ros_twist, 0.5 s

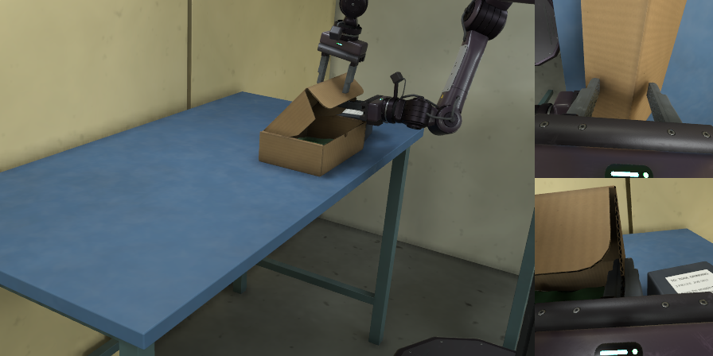R 516 -120 121, 100 -2 -5, -2 -100 -1, 2. L 503 -9 198, 16 -1 -99, 99 0 16, 62. Base. Camera -131 1461 560, 45 -81 -37, -86 -50 5

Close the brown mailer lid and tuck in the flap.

right_twist: {linear: {x: 0.000, y: -0.001, z: 0.000}, angular: {x: 0.00, y: 0.00, z: 0.00}}
right_gripper: {position: 0.000}
left_twist: {linear: {x: 0.020, y: 0.001, z: -0.034}, angular: {x: 0.00, y: 0.00, z: 0.00}}
left_gripper: {position: 0.062}
cmd_vel: {linear: {x: 0.000, y: 0.000}, angular: {z: 0.000}}
